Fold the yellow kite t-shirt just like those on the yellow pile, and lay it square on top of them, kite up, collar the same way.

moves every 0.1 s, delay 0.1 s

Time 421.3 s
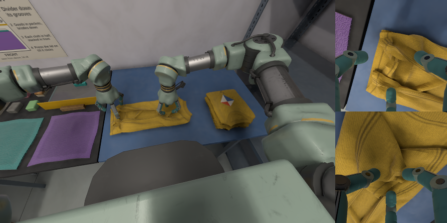C555 R500627342500600500519500402039t500472646i524514646m476514646e568550336 L433625340492600499546505589080t500548646i541476646m459476646e387551293 E488554

R500503502 L505503496500493502500m497498500
R500503501 L505502496500494502500t500504500i505497500m496497500
R500503501500501501500 L505502497500494502500
R500503501 L504502497500495502500t500505500i505497500m495497500
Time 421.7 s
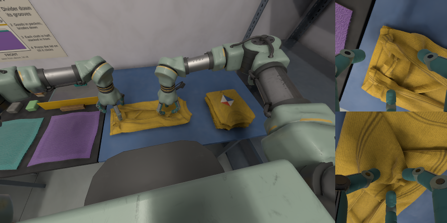C555 R500628343501600500519500402039t500472646i524514646m476514646e567551336 L434626339490599498539506592090t500553646i546474646m454474646e389552294 E488554

L503501497500495502500
L502501498m498499500
hold
L501499499
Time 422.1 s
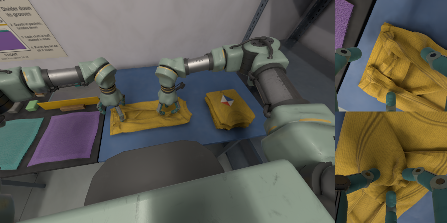C555 R500629343500600500518500402039t500472646i524514646m476514646e568552336 L435627338488599498535506594099t500558646i550471646m450471646e390552295 E488554

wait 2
R501500499
R501501499
R501502499
R500503499
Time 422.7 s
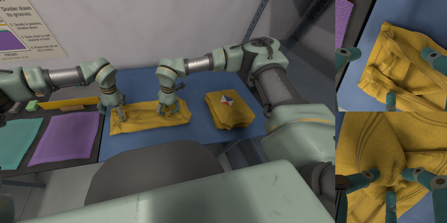C555 R500630343500600500518500402039t500472646i524514646m476514646e568552336 L435627338488599497534507594100t500558646i550471646m450471646e390553295 E488554

R500503499
R500503499
R501503499
R501503499
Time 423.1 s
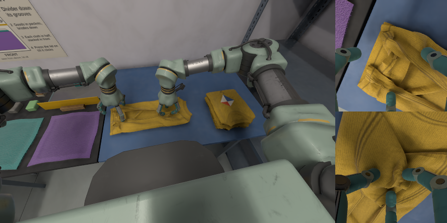C555 R500631343500600500518500402039t500472646i524514646m476514646e568553336 L435627338488599497534507594100t500558646i550471646m450471646e390553295 E488554

R501503499
R501503499
R500503499
R500503499
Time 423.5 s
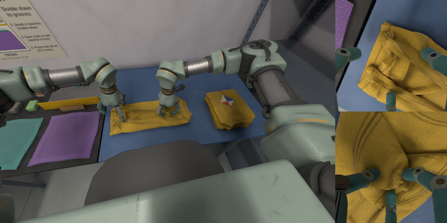C555 R500632343500600500518500402039t500472646i524514646m476514646e567554336 L435627338488599497534507594100t500558646i550471646m450471646e390553295 E488554

R500503499
R501503499
R501503499500500499500
R501503499
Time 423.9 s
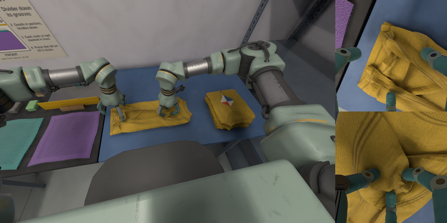C555 R500634343500600500518500402039t500472646i524514646m476514646e567555336 L435627338488599497534507594100t500558646i550471646m450471646e390553295 E488554

hold
R500499499500500500500i501500501m499501501
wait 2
Rt500499500
hold
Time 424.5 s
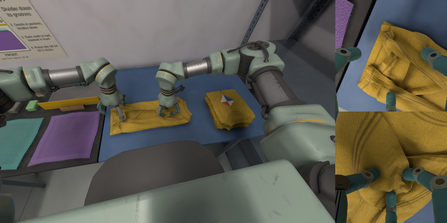C555 R500634344500600500518500402040t500472647i524514647m476514647e567555337 L435627338488599497534507594100t500558646i550471646m450471646e390553295 E488554

Ri501499500
Rt500499501
hold
L501500499t500503500i503498500m497499500
Ri501500500 L501502498
L501505498
L501507497m499499500
L502508497
Rm499500500 L502509496
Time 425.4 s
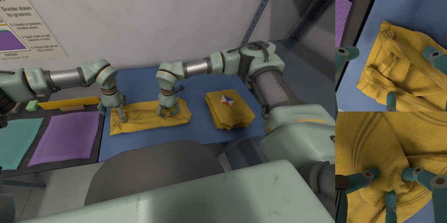C555 R500634344500600500518500402040t500472647i524514647m476514647e567555337 L435628338488599497534507594105t500561646i553469646m448470647e390554296 E488554

L502508496
L502506497t500498500i499501500m501501500
L501504498t500495500i494503500m505503500
L499502499t500489500i487508500m513507500
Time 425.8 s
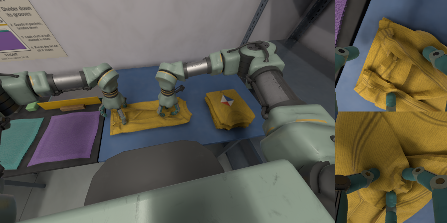C555 R500634344500600500518500402040t500472647i524514647m476514646e567555337 L436631337488599497534507594106t500561646i553469646m448470647e390555296 E488554

Ri501501500 L497500499t500481499i476514498m524514498
Rt500499500 L496499499t500472496i466520492m534520492
L496499499t500475495i471517491m529517491
L497499499t500480495
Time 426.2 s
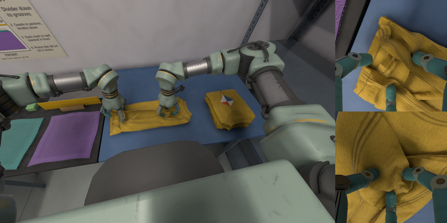C555 R500634344500600500518500402040t500472647i524514646m476514646e567555337 L435632337488599497534507594054t500539645i529483644m471483644e390556295 E488554

Rm498500501 L497499499t500493499i495503499m505503499
Ri500500501 L497499499t500505503i507496505m493496505
L496499499t500517505i520488508m480488508
Rm499501500 L496499499t500518505i522487507m478487507
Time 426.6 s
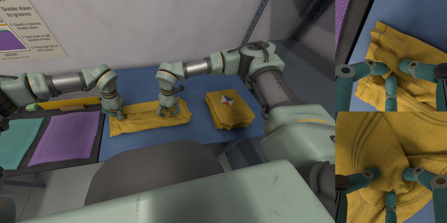C555 R500634344500600500518500402041t500472647i525514646m475514647e567555336 L434633337488599497534507594022t500524643i514492640m486492640e389556295 E488554

L496499499t500509502i514492503m486492503
L496499498t500511501
L497499498t500512500
L497499498t500502499
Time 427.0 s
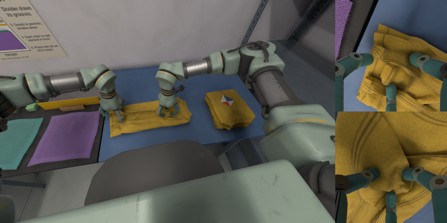C555 R500634344500600500518500402040t500472647i524514647m475514647e567555337 L433633337488599497534507594064t500542647i534480646m466481647e388556294 E488554

Ri501500500 L497499499t500495499i498501500m502501500
L497499499t500496500i499500500m501500500
L496499499t500490498i484509496m516509496
L496499499t500479495i472516489m528516489
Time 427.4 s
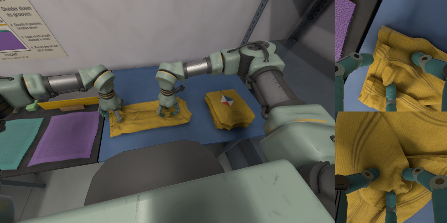C555 R500634344500600500518500402040t500472647i524514647m475514646e567555337 L432633337488599498534507594065t500544646i534481646m467481647e388556293 E488554

Rm500500501 L495499499t500472491i466520483m534520482
Rt500499500 L494499498t500476492i474515486m526515485
Rt500500499 L492499498t500488497i489507496m512507496
Rt500501500 L491499497t500499502i496500502m504499503
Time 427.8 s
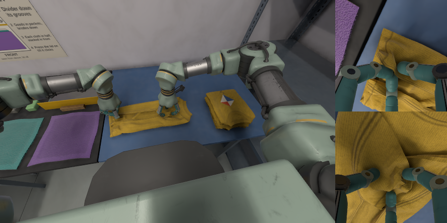C555 R500634344500600500518500402040t500472647i524514647m476514647e567555337 L430633337488599497534507594002t500516639i506499635m495500635e387556293 E488554

Rt500500501m499501500 L491499498t500501502i498498503m501498504
Rt500500501i501500500 L491499497t500503502i503495505m496495505
L491499498t500523507i506494505m494494505
L491499497t500538506i494503497m507502497
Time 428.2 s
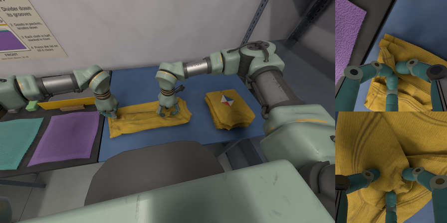C555 R500634344500600500518500402040t500472647i524514647m476514647e567555337 L427633336488599497534507594006t500517642i507497641m493498641e385556291 E488554

Rt500499500 L491499498t500519503i480511486m520511486
L491500498t500498498i476514482m524514482
L491501498t500487496i477511484m522511484
Ri500501500 L491500497500500500500t500513499i515485507m484484507
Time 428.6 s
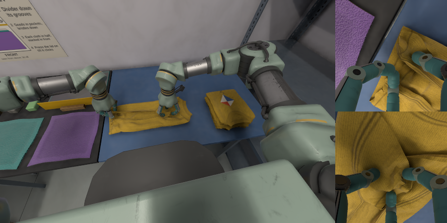C555 R500634344500600500518500402040t500472647i524514647m476514647e567555337 L425633336488599498534506594021t500544648i506501640m495502640e383555289 E488554

Lt500509501m484482508
L497499498t500499500
L499499499t500488500
Lt500488500
